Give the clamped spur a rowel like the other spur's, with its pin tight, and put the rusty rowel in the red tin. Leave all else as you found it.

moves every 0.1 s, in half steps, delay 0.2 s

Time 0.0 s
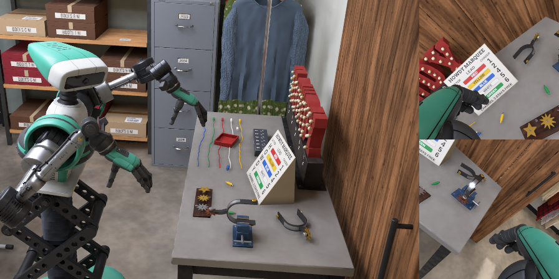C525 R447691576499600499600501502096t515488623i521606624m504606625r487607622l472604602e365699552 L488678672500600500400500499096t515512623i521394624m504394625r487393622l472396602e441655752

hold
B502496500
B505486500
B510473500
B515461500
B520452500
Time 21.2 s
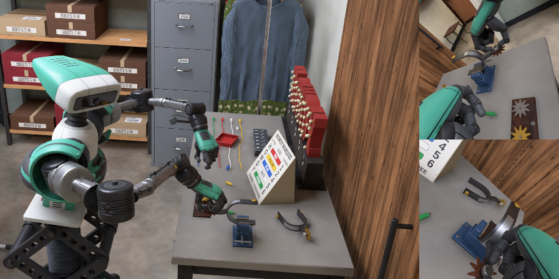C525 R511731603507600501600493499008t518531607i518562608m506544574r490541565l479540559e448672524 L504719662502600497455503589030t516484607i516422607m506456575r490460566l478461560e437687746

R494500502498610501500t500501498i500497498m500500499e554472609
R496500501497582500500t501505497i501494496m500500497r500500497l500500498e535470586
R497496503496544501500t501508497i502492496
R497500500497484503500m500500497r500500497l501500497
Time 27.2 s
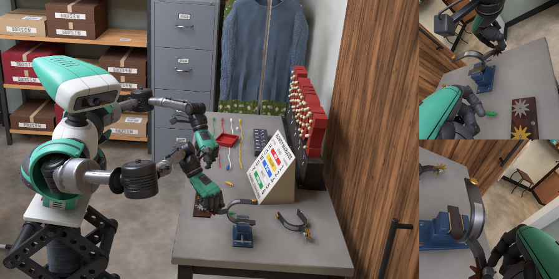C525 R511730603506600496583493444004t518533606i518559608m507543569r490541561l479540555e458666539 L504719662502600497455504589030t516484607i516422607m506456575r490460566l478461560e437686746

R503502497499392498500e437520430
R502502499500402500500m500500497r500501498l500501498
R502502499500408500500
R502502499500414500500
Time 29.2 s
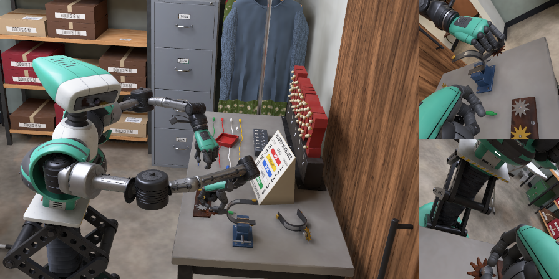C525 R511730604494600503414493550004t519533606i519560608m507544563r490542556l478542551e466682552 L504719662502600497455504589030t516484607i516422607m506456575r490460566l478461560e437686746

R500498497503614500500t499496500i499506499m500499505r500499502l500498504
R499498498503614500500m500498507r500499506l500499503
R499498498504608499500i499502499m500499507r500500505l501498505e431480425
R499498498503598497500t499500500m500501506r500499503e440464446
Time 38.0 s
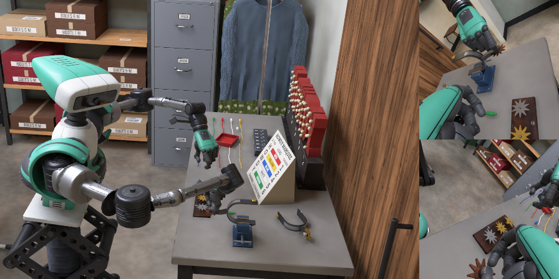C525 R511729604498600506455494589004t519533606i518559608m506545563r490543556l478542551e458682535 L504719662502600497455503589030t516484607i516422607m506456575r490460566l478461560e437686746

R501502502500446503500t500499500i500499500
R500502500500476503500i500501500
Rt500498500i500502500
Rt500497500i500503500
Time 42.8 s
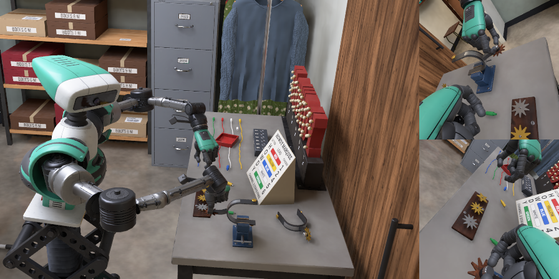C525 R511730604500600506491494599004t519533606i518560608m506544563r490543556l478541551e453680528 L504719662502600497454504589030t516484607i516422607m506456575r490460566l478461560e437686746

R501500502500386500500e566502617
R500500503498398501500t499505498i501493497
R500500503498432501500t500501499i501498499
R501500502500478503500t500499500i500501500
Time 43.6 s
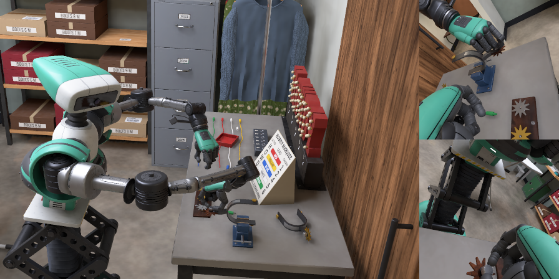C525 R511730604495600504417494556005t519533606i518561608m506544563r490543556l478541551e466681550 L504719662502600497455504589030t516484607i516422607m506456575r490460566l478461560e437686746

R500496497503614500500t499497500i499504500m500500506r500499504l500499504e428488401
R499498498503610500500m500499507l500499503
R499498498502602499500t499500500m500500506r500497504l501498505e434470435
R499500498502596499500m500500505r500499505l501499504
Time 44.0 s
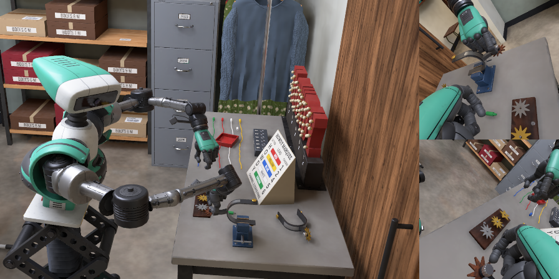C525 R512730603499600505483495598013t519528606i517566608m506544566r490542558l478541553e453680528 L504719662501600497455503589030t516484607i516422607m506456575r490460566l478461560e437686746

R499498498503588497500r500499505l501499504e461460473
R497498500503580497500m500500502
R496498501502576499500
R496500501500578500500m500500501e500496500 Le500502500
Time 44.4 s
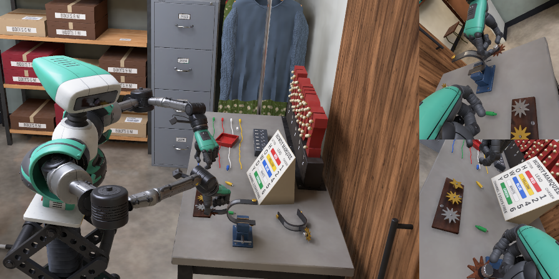C525 R512730603503600505551494586013t518528606i517566608m506544573r490540564l479539558e442673519 L504719662501600497455503589030t516484607i516422607m506456575r490460566l478461560e437686746

R498500501500582500500e515520508 Le502502499
R500500500502588499500t500503500i501496499
R500498500500600497500t500505500i501494499
R498498501499610498500
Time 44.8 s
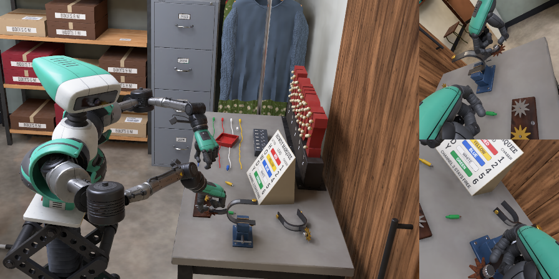C525 R511730603505600503589494546013t518528606i517566608m506543574r490540566l479539559e442672518 L504719662502600497455503589030t516484607i516422607m506456575r490460566l478461560e437686746

R497498503500614500500i500495500e574484589
R497498503500614500500t500499500i500499500
R497500503498614501500t500499499i500498499m500500499e566494607
R494502502497604503500t501503497i501496497m500500497r500501498l500501498e550484602
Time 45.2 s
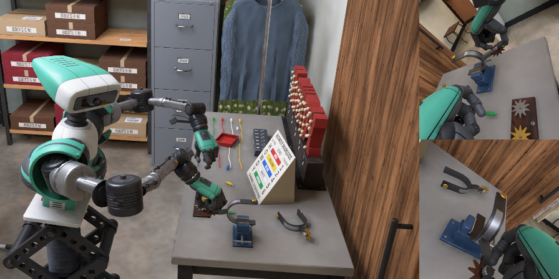C525 R511730603507600500596493472005t518532606i518561608m506544574r490540566l479539559e453670530 L504719662502600497455503589030t516484607i516422607m506456575r490460566l478461560e437686746

R494500502497572503500t501507496i502493496r500500497l501500497e530480575
R494498502497538503500i501493497m500500497r500500497l501500497e514484544
R496498501498514501500t500507498i501491497m500500497r500500497l501500497
Ri501490496m500500497r500500497
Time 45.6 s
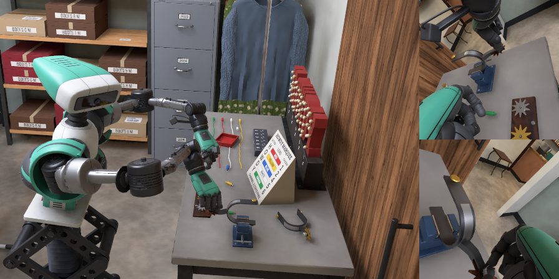C525 R511730603505600495555493417004t518533605i519560607m506544572r490540564l479539558e463667549 L504719662501600497455503589030t516484607i516422607m506456575r490460566l478461560e437687746

Rt500508497m500500497r500500497l500500498
Ri502490495m500500497r500500497l500500498
R496500501500490503500e496486498
R497500500498452501500m500500497r500501498l500501498e478470469
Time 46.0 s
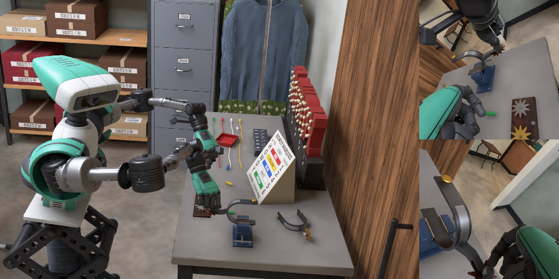C525 R511730603505600494550493414004t518533606i518559608m506544568r491540560l479539555e464666551 L504719662502600497454503589030t516484607i516422607m506456575r490460566l478461560e437686746

R499502498498414501500
R500502497498396501500
R500502497498394501500t501508496m500501498r499501499l500501499
R503502497498392501500e437518409
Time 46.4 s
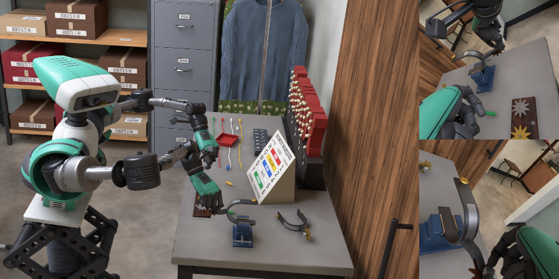C525 R511730603506600495574493434003t518533606i518559608m507544565r491541558l479540552e460662544 L504719662501600497455504589030t516484607i516422607m506456575r490460566l478461560e437687746

R503502497498392501500
R503502497499396498500r500501499l500501499
R503502497500402500500e451518452
R503502497500410500500
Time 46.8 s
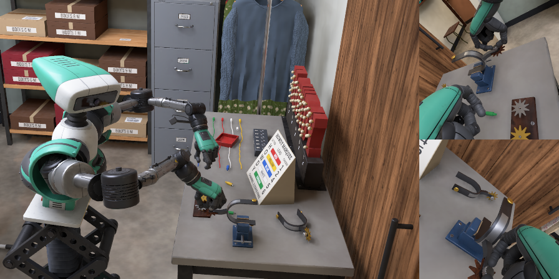C525 R511730603506600500600494504004t518533606i518559608m507545563r490541557l478541551e447666525 L504719662502600497455504589030t516484607i516422607m506456575r490460566l478461560e437687746

R503502497500418500500
R503502497500428500500t500506497i501493496r500501500
R503502497502448499500t500502499i500498499r500501500
R503502497502470499500t500499500i500501500r500499500
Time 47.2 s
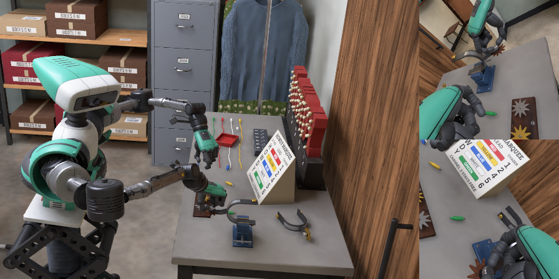C525 R511729603505600504576494564004t518533606i518559608m507545563r490542556l478542551e441669518 L504719662502600497454504589030t516484607i516422607m506456575r490460566l478461560e437687746

R502502499502486499500t500498500r500499500
R502502499t499497500i500502500
Rt500497500i500503500
Rt499495500i499507500m500499502r500500502l500499501
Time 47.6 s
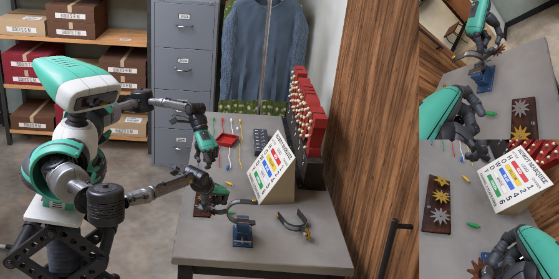C525 R511730603505600505557493582005t519532606i518560608m507545563r490542556l478542551e441672518 L504719662502600497454504589030t516484607i516422607m506456575r490460566l478461560e437687746

Rt499497500i499505500m500499506l500499503
Rm500499508r500499506l501498506
R498502501m500499507r500499504l500499504
R498504501498502501500m500500505
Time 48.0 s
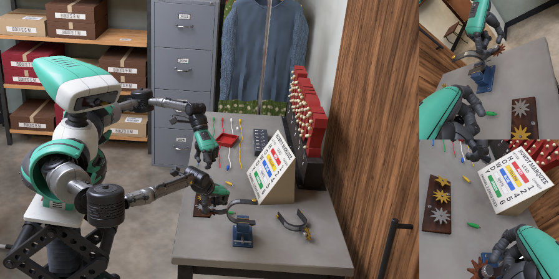C525 R512730603505600506557493582013t518527606i517566608m507544565r490542557l478541552e441672518 L504719662502600497455503589030t516484607i516422607m506456575r490460566l478461560e437687746

R497504500498524501500m500500503r500500502l500500502
R497502500500552500500m500501502
R497500500500570500500r500500502e501490502
R497500500500582500500r500500502l500500502e513508510 Le498502501
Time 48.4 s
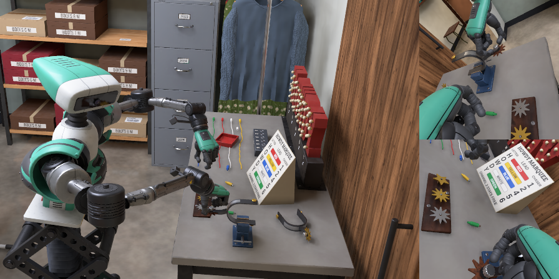C525 R511731603504600505562494578013t517527606i517567608m507543573r490541562l478540556e441672518 L504719662501600497455503589030t516484607i516422607m506456575r490460566l478461560e437687746

R500500500502592499500t500501501i500499500r500500503l501499502
R500496500500600497500t500505500i501495500
R498498501500604497500
R497498503500606500500t500504500i501495500e568486579
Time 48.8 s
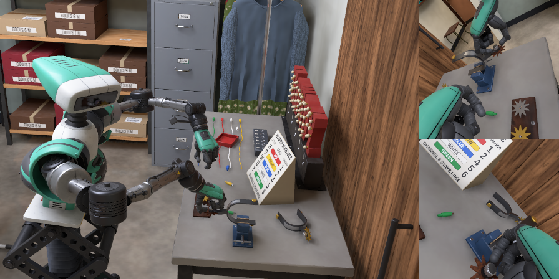C525 R511731603506600502595494532013t517527606i517567608m507544574r490541565l478540559e443671520 L504719662502600497454504589030t516484607i516422607m506456575r490460566l478461560e437687746

R497498503500608500500i500495500
R497498503498608501500i500495500e563492598
R497502503498606501500t500498499i500499499e553486602
R495500504498582501500t501501498i501497497m500500499r500500499l500500499e535478583
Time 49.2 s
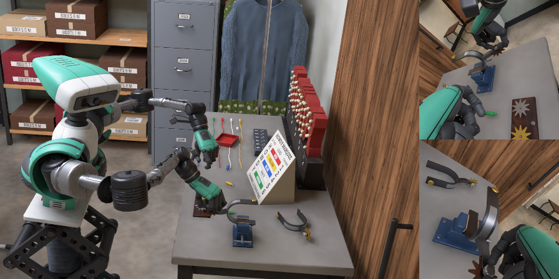C525 R511730603507600498590493458006t517532607i518561608m507544574r490541566l479539560e456669534 L504718662502600497455504589030t516484607i516422607m506456575r490460566l478461560e437686746

R495498504498546501500t501505497i501494496m500500497r500500497l500500497e516476552
R497498500498488501500t501507497i502492496l501500497e494474500
R499496498498430501500m500500497r500500497
R497498497498398501500t500507498i501491496m500500497r500500497l501501497
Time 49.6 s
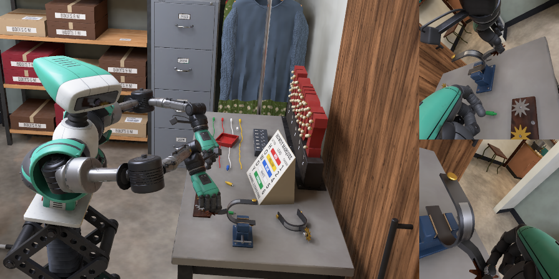C525 R511731603505600495553493415004t518533605i518560607m507544573r490541565l479539558e463666550 L504719662501600497455503589030t516484607i516422607m506456575r490460566l478461560e437687746

R500498497498388501500i501491496m500500497
R502498499498386501500t500507497m500500497r499500497l500500498
R502498499499386498500m500500497r499500497l500500498e429520408
R500498497499394498500
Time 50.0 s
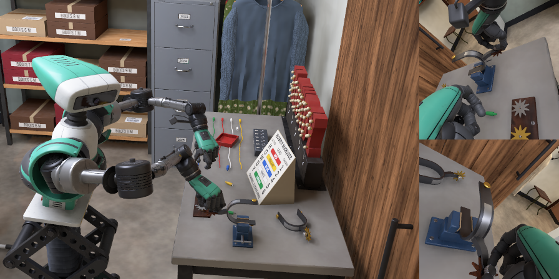C525 R511731603506600497592494462003t518534606i518559608m507544569r491541561l480540555e455664535 L504719662502600497455504589030t516484607i516422607m506456575r490460566l478461560e437686746

R500500497500404500500i501491495m500500497r500501497l500501498
R502500499501412502500
R502500499503418500500
R502498499502422499500m500501498r500501499l500501499
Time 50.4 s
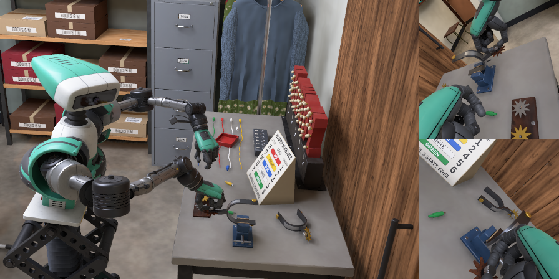C525 R511731603506600502590494544003t519534605i518559608m507544565r490541558l479540552e442669519 L504719662502600497454504589030t516484607i516422607m506456575r490460566l478461560e437686746

R502498499500422500500
R502498499500420500500
R503498500503418500500r500502499
R503498500503410500500
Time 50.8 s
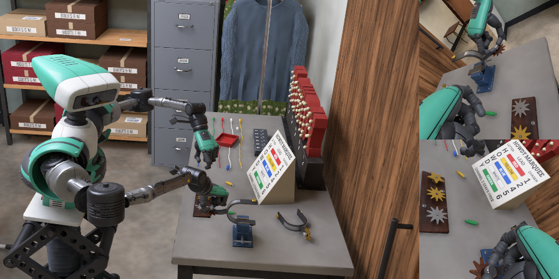C525 R511731603504600504552495585003t519534606i518559608m507545563r490542556l478541551e443674519 L504719662502600497454504589030t516484607i516422607m506456575r490460566l478461560e437686746

R503498500501398502500
R501498502501390502500e569518575
R501498502501388502500
R501498502501386502500
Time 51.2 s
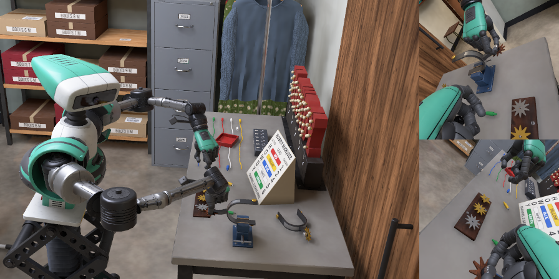C525 R511731604500600506497494600003t519534606i518559608m507545562r490543556l478541551e450679525 L504719662502600497454503589030t516484607i516422607m506456575r490460566l478461560e437686746

R500498503498386501500e563502620
R500498503498402501500
R501496502500438503500
R501496502500470503500
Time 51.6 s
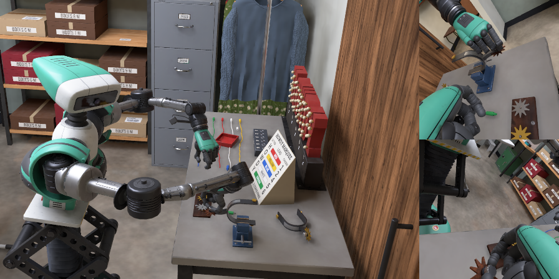C525 R511731604496600505426494566003t519534605i518559608m507545562r490543556l478541551e464681546 L504719662502600497454503589030t516484607i516422607m506456575r490460566l478461560e437687746

R500492500
R500488500
R500484500500500500500
R501484502t499503498i502493496
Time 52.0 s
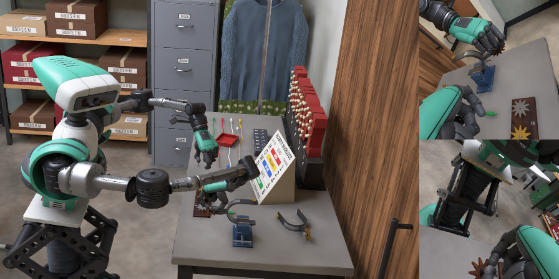C525 R511730604494600503409493542003t519534606i518559608m507545562r490543556l478541551e467681555 L504719662502600497455503589030t516484607i516422607m506456575r490460566l478461560e437687746

R498486501t498501500i501495498
R498490501i501495497m500500501r499499501
Rl500500501
hold
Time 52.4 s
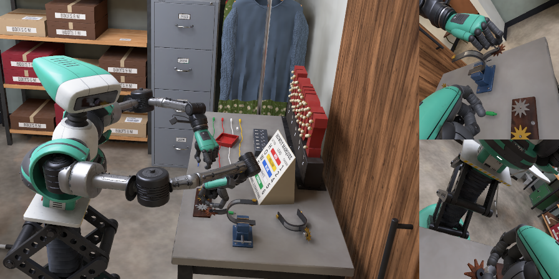C525 R511727604494600503409493542003t518534606i519559608m507545562r490543556l478541551e467680555 L504719662502600497454503589030t516484607i516422607m506456575r490460566l478461560e437687746

hold
R498488489500508500500
R495476475500516500500e488486465 L499500496500502500500
R495478460502526499500e483486446 L502500477500508500500
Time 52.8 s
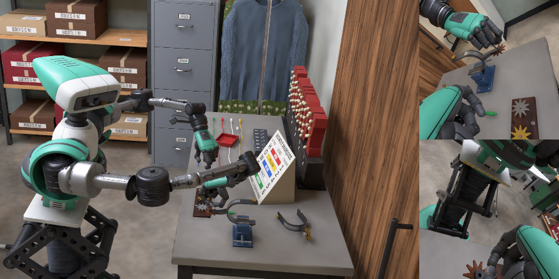C525 R511726604494600503409493542004t517533606i518559608m507545563r489542557l478541552e467679555 L504719662502600497454503589030t516484607i516422607m506456575r490460566l478461560e437687746

R492490451503532500500e474494436 L505502456500516500500e534498476
R493498446501536502500 L508506433500526500500e552500456
R493496446500536500500 L512508416500534500500e561506442
R494496447500536500500 L511508406500538500500e566508430
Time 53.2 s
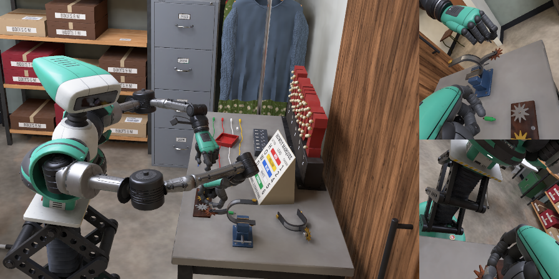C525 R510723597495600504418493557004t517533606i518559608m507545563r489542557l478541552e463677545 L504719658501600497460504592030t516484607i516422607m506456575r490460566l478461560e441687743

R493498448501534502500 L510508404500538500500e564508424
R493496448501534502500 L511506406499538498500
R493494448500536500500 L511508406499538498500
R491494447500536500500 L510508404499538498500
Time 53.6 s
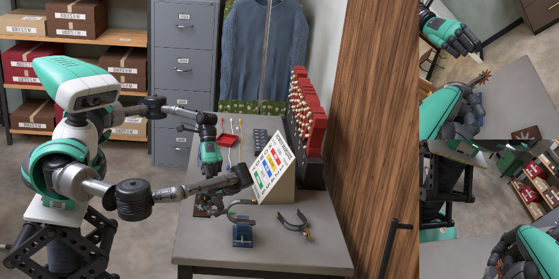C525 R509723586496600505435493576004t517533606i518559608m507545563r489542557l478541552e456677532 L507721639500600497485503599030t516484607i516422607m506456575r490460566l478461560e454688729

R491496447500536500500t501502498m500500501 L510508404499538498500
R491498447501536502500 L513508405499538498500
R493498448502534499500 L511510409500536500500e524492384
R493496456500530500500 L508514430500528500500
